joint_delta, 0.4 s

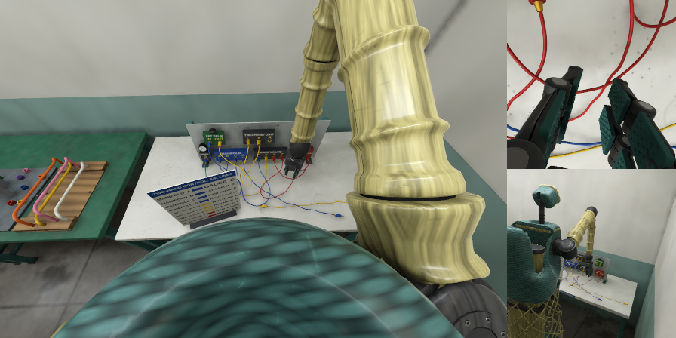R joints 125 2 -5 125 10 8 20, 576 -292 134, 12 -8 -99, -57 -82 0, 30. Torso joints 829. Base. Head -10 55. Camera 121 -12 866, 56 -10 -82, -17 -99 0

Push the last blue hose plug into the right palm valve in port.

R494550478535559530559500
